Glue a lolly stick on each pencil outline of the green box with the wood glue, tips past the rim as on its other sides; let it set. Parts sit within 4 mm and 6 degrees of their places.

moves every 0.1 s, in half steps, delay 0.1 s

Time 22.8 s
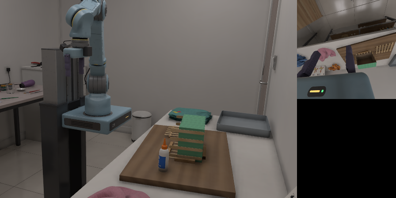C513 R436535509500600500534500594072e435469589

hold
B500495500
B500483500
B500468500
B500456500
B500450500
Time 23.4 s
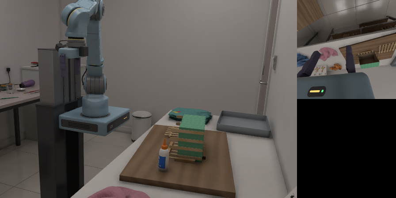C513 R432535498500600499534501594072e431469577

B500451500
B500458500
B500471500
B500487500
hold
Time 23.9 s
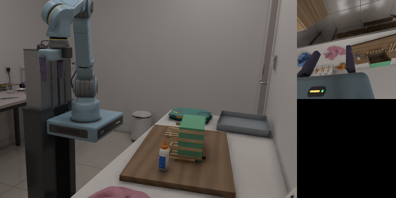C513 R425535479500600500534500594072e424469560

hold
hold
hold
hold
R510510497499510496500
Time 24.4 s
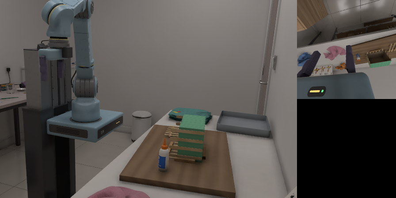C513 R425535480500600499534500594072e424469559

R525524493500522490500
R544542489501536482500
R559556482501550474500
R567562479503558470500
R570562479504560469500
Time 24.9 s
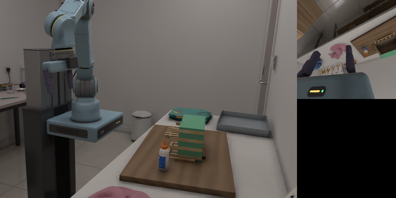C513 R438547476519598497565490575072e426471554

R571558481507560467500
R571556481512560466500
R568554481516560465500
R565550480518556464500
R564548482521554464500
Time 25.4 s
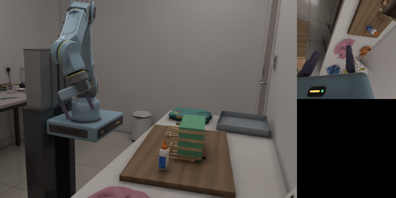C513 R457563470546588491587457527072e430476544

R564546482525554463500
R561542481529550463500
R559540482531548461500
R559538482532548460500
R558534484535544461500
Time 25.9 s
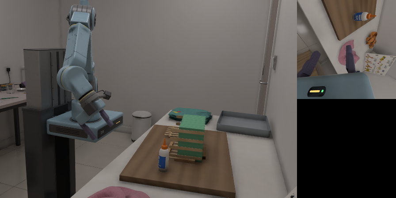C513 R475575465569570485565430471072e432485533

R553530484540540460500
R551530484541538458500
R548528484543536457500
R548526484546532458500
R543524484546528458500
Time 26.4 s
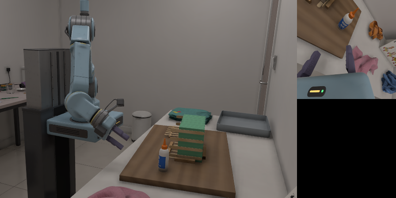C513 R489583461587546481519435426072e434496520

R540524487548524458500
R536524488550522457500
R534522489552518456500
R530520490551514458500
R527518489547512462500
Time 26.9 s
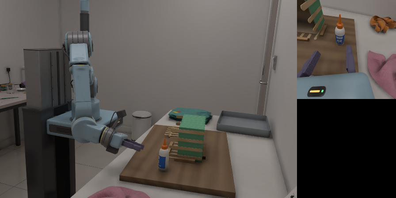C513 R499589457596518480484479404072e434512509

R518514494534508472500
R511508494521504481500
R505504496510502490500
hold
hold
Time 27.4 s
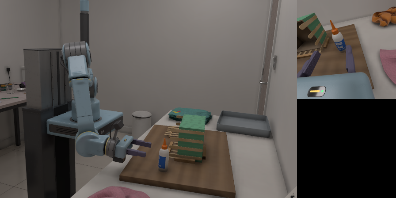C513 R502591456597507478478500402072e433519505

hold
hold
R511504502500498500493
R526508501500498500480
R540512500
R547514499
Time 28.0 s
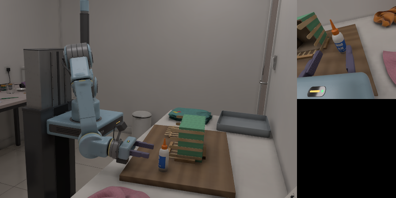C513 R505592456598507479479500402060e435520505

R548512496
R542506493500500500494
R535502496
R527502499500502500495
R518502501
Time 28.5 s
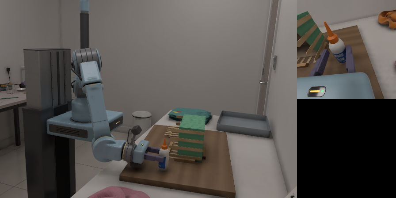C513 R518594455597507479479500402041e444524504

R510500500
hold
hold
R500500500500498500489
hold
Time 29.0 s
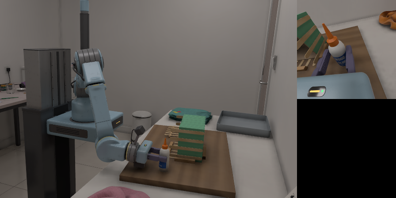C513 R519594455598507479479500402035e444524504

hold
hold
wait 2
R500492500
R500480500498500501500
R501462502495500504500
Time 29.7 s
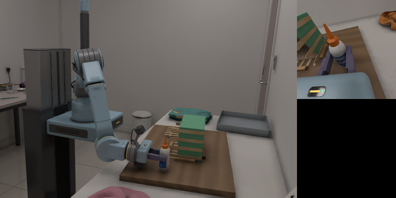C513 R519593455598507479479500402032e444524505

R505450504491498504500
R513448510477494510500e499458521
R518454517459490516500
R523458520447486520500
R525464523440484523500
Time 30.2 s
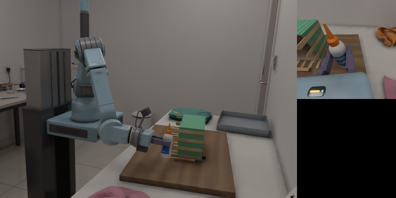C513 R523580459598513483487470406032e446511512

R525468523438482524500
R525470523440480523500
R525470523439478522500
R524470525437476520500
R521474524439476519500
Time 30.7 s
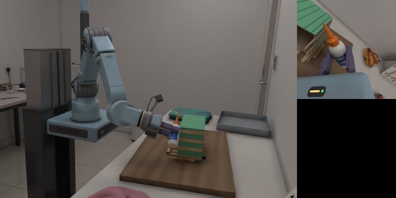C513 R530571465596526490515421440032e450502520

R523476523439474519500
R524476525441472518500
R521478524442470516500
R519478525441468515500
R519480525441468515500
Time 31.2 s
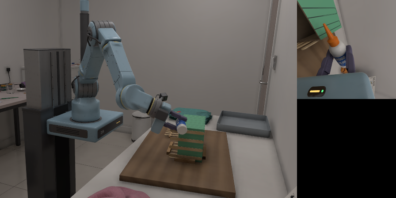C513 R535565472593538498538407500032e453496527

R519480525443466514500
R517482525444464512500
R515486523443462511500
R517486525444462510500
R517488525446460508500
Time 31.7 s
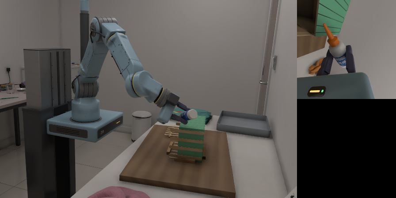C513 R540561479588548504537426556032e455493531

R514488525446458508500
R514488525448456507500
R515490526449456506500
R514492525448454504500
R513494523450454503500
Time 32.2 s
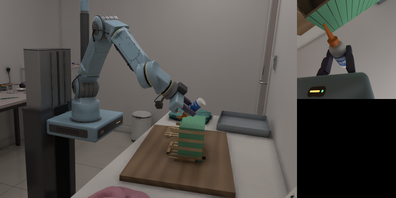C513 R544558486580559513504473596032e456491534

R511500522458460502500
R508508517467466503500
R504518512478478501500
R502526506490490500500
R500524500
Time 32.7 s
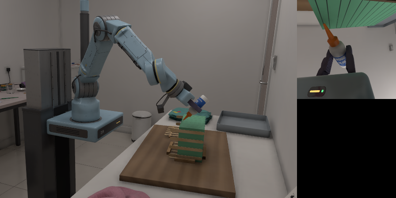C513 R546561490575564517479500598032e457492533

R500514500
R500506500500500500500
R500502500
hold
hold
hold
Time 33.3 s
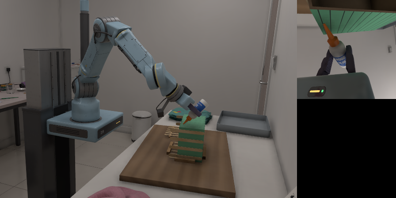C513 R546563490575564517478500598032e458493533

R498502504
R496504508
R498506507
R503510500
R515508496
R528504494
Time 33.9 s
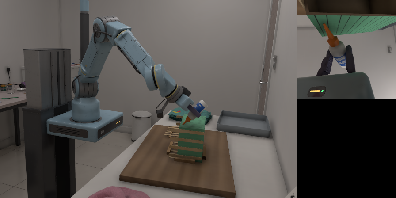C513 R546565491575564517478500598032e457493532

R537500492
R540500490
R541500491
R538500491
R536500491
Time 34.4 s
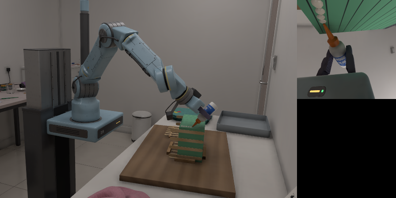C513 R557565489575564517478500598032e466500531

R531498491
R520494497
R508488501
R505488514
R508492527
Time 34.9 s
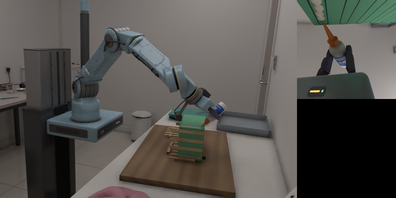C513 R562564488575564517478500598032e469501531

R508498534
R506504531
R502510519
R496512508
R482506503
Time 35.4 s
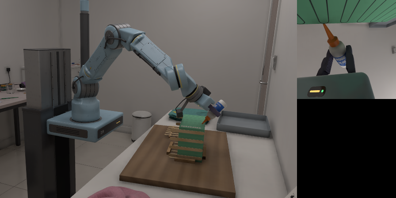C513 R564565495575564517478500598032e469499534

R471502505
R465498507
R462500509
R460500510
R460500510
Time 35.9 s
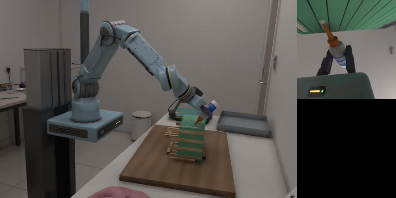C513 R555565497575564517479500598032e462493534

R463498508
R468498507
R481492505
R491488502
hold
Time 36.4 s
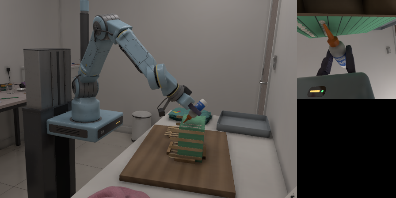C513 R547564499575564517479500598032e456490536

hold
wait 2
R500498500
R501498502
R501498502
hold
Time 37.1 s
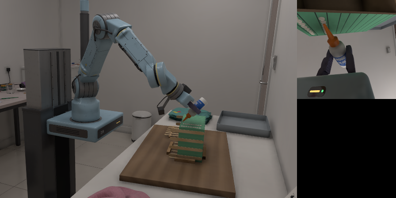C513 R547563499575564517478500598032e456489536

R500498500
hold
hold
R503498513
R506498528
R508500534
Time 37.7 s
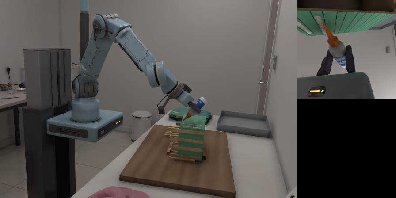C513 R548563501575564517478500598032e456489537

R507506530
R506512518
R506512505
R518508497
R528502494
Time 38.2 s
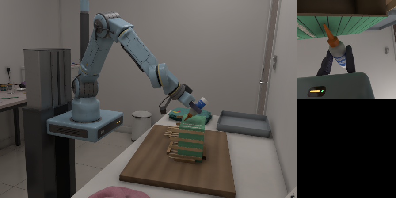C513 R551565506575564517478500598032e458489538

R537500492
R537500489
R540502490
R540500490
R537500492
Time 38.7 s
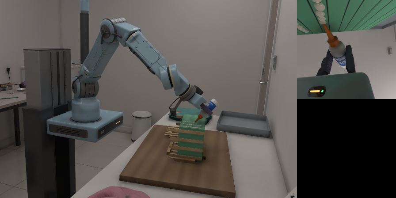C513 R560565504575564517478500598032e464493537

R530498493
R519492495
R510488500
R505488514
R508492527e506486521
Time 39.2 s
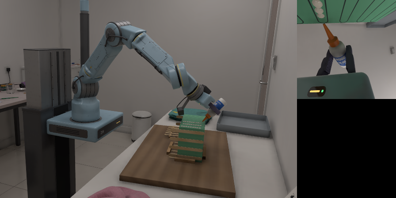C513 R566563503575564517478500598032e469495537

R508498534
R507506532
R502510519
R495510506
R482508503
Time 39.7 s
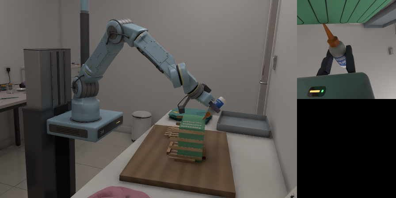C513 R567565510575564517478500598032e470494540

R472502506
R464498509
R462500509
R459500509
R460500510
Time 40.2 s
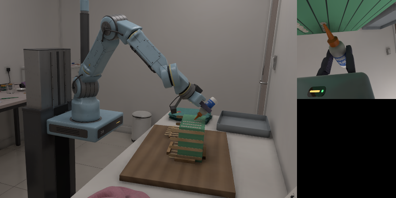C513 R558565512575564517479500598032e462489541

R464498509
R469498506
R480494503
R491488504
R501490517
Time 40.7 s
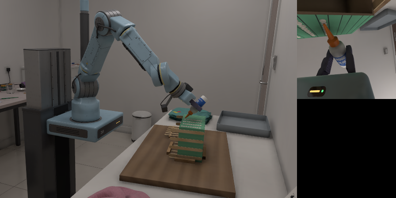C513 R551564514575564517479500598032e457485542

R506492528
R510498533
R509506531
R506510518
R506512505
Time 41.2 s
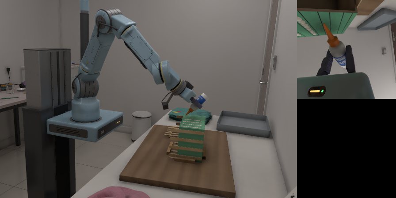C513 R553564521575564517478500598032e458484545

R515508496
R527502492
R534500492
R540500492
R541500491
